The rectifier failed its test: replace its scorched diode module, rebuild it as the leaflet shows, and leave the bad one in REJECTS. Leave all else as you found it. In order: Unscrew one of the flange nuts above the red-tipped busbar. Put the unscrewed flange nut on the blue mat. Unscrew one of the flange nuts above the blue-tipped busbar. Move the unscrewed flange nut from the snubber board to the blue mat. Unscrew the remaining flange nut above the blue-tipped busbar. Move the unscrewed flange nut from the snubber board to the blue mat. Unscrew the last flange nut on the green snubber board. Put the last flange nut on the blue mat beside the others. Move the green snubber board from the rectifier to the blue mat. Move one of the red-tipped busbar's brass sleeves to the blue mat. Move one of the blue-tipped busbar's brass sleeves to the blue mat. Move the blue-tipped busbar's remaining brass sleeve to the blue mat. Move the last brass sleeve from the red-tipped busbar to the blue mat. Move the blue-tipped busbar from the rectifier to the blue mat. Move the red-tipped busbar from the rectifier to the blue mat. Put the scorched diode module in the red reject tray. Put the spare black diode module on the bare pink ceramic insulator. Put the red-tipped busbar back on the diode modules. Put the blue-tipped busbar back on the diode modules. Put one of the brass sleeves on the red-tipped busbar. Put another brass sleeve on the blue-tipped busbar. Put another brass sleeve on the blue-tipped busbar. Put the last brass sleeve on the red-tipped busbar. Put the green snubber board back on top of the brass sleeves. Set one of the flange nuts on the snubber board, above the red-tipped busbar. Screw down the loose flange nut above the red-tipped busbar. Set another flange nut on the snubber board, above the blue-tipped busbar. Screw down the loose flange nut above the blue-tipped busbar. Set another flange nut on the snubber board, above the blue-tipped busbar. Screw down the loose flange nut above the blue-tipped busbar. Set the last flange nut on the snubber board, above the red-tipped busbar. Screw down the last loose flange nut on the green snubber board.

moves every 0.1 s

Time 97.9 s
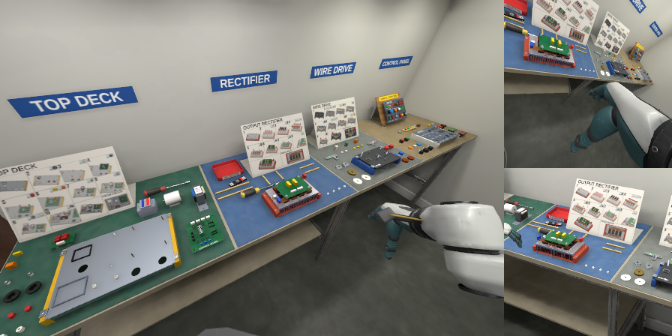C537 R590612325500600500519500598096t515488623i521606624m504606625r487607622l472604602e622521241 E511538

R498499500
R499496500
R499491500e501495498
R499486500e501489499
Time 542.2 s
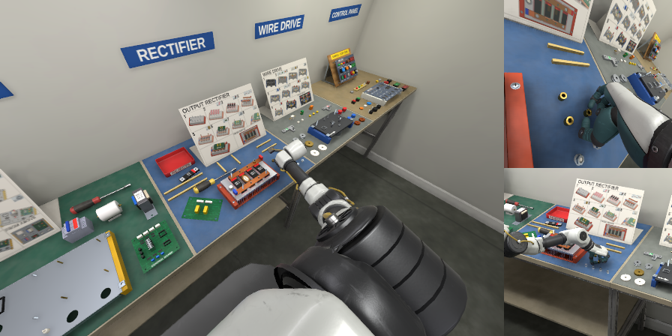C547 R545675420500600503508497600012t517528607i518566608m507544567r490541559l478541553e557613315 E461548

R500497498m500500506
R500490498m500499505r500500502l500500503
R498481499t500501500m500499504r500500502l500500502
R489472495501499500500t500502500r500500502
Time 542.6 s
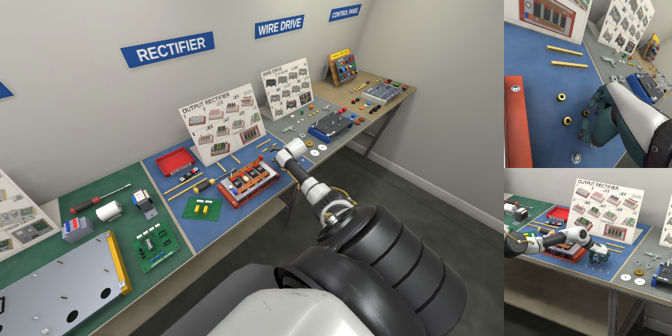C547 R545671420500600503508497600014t518526606i517566608m507543573r490541563l478540558e559613315 E461548

R477467489500498500500t500502500r500500502
R463467483500498500500t500502500r500500502l501500501
R453470480500497500500
R447472478500497500500
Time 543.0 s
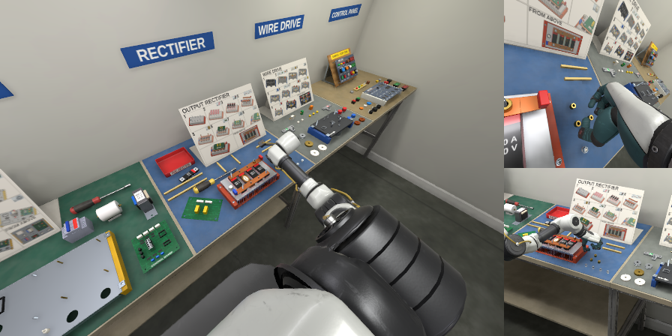C547 R531659414500600504505496600011t518528606i517566608m507543574r490540566l479539559e560615312 E461548

R446472478499497500500
R447473478499497500500
R451477479500496500500
R464494484500497500500
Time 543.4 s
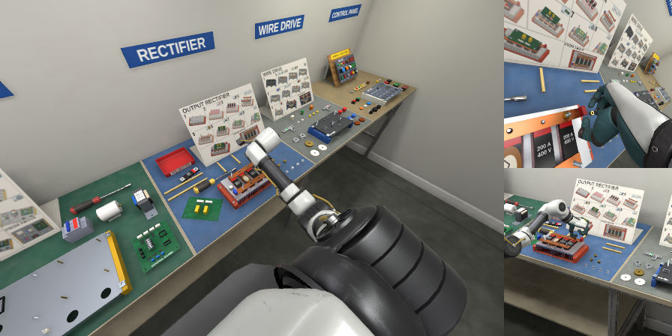C547 R510649405500600504501496600011t518528606i517566608m507543574r490541566l479539560e547620309 E461548

R479512490
R492522496
R498522498
R500514499
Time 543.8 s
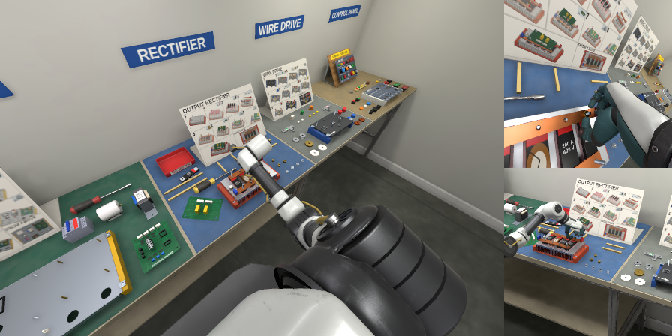C547 R505656402500600503500497600011t518528606i517566608m507543574r490541566l479539560e542623306 E461548

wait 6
R500498499
hold
R500498499
hold
R500498499
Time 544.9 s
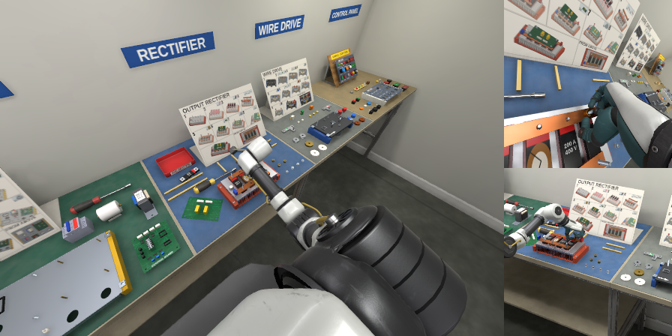C547 R505657402500600504500496600011t518528606i517566608m507543574r490541566l479539560e542623305 E461548

hold
R500498498
hold
hold
R500498499
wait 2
Rt500504500i501495500
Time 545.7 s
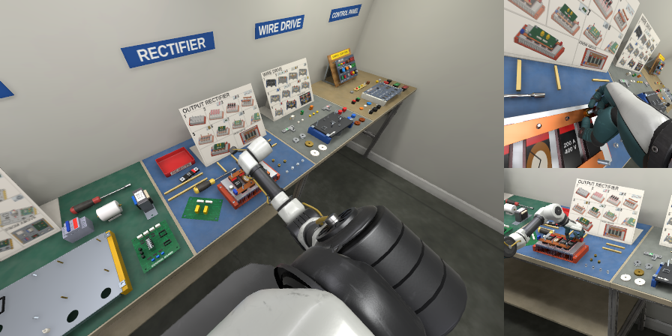C547 R505657402500600504500496600011t518529606i517565608m507543574r490541566l479539560e542624305 E461548

hold
Ri501495500
Rt500502500i500495500
Rt500502500i500495500
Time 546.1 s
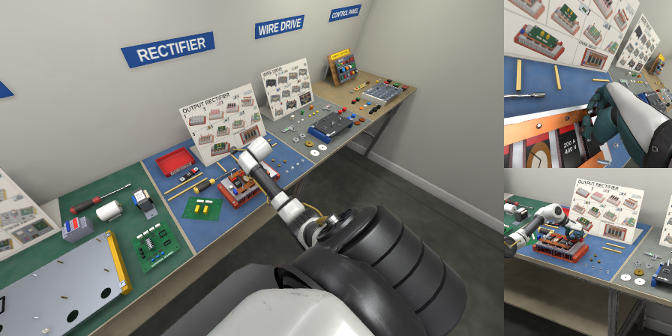C547 R505657402500600504500496600004t518533607i518559608m507543574r490541566l479539560e542624305 E461548

Ri500499500
Rt500500498i500498498
Rt500503497i501496497m500500497r500500497l500500498
Rt500505497i501494497
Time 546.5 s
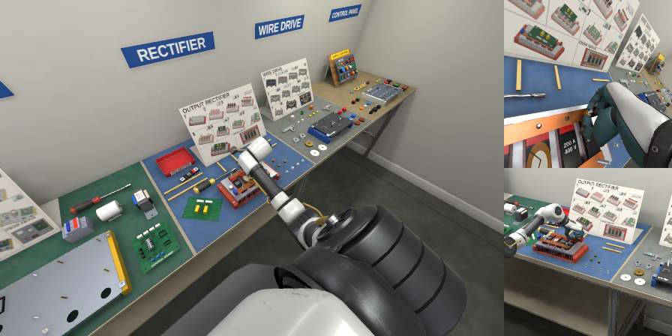C547 R505657402500600504500496600002t518533605i518558607m507543572r490541564l479539558e542623305 E461548

Rt501504498i501495498m500500497r500500497l501500497
R500495499t501505498i501494497m500500497r500500497
R500488499m500500497l501500498
R500483499t500505498i501493497m500500497r500500497l500500498
